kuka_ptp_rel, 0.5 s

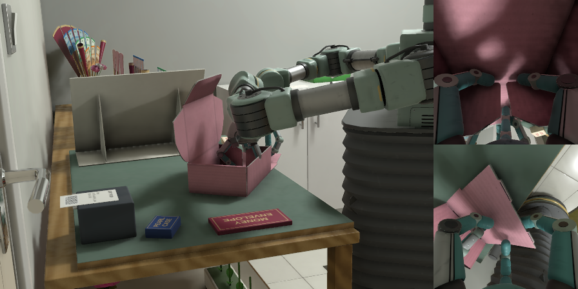R joints 84 47 -95 103 -100 71 3, 489 -149 23, 1 44 -90, -87 -43 -22, 46, tips 0 -30 133, 27 16 133, -26 15 132. L joints 77 12 -81 90 -139 104 72, 514 -35 18, 10 -15 -98, 88 47 2, 75, tips 0 30 132, 25 -14 129, -67 -39 146. Torso joints 241. Base. Camera 90 1405 439, 32 -92 -23, -95 -32 -4

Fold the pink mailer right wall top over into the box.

R: PTP_REL {A1 -5.52, A2 4.93, A3 6.97, A4 -1.44, A5 11.93, A6 -4.66, A7 -9.56}
R: GRIP(43.5)
R: SET_index({index_x -1.1, index_y -0.8, index_z -0.2})
L: GRIP(73.9)
L: SET_middle({middle_x -0.9, middle_y -1.8, middle_z -0.8})
